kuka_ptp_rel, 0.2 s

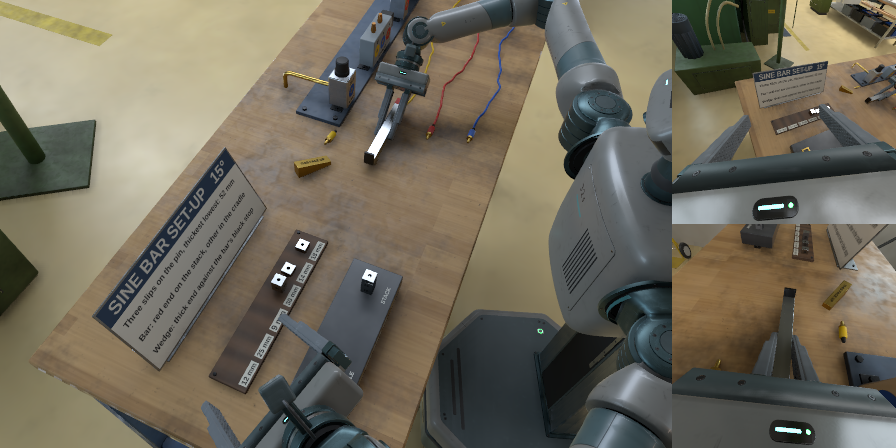R joints 89 94 -100 109 -44 56 -75, 470 -423 884, 26 73 -63, 94 -34 0, 25. L joints 77 55 -25 99 -84 92 12, 641 327 1203, 53 -59 -60, -59 -77 24, 128. Torso joints 600. Base. Camera 519 553 1834, 5 -58 -81, -100 -8 0

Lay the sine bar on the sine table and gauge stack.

R: PTP_REL {A1 1.47, A2 0.55, A3 2.80, A4 0.80, A5 -0.64, A6 2.65, A7 3.60}
R: GRIP(14.4)
L: PTP_REL {A1 -0.08, A2 0.11, A3 0.09, A4 0.09, A5 0.09, A6 -0.03, A7 0.00}
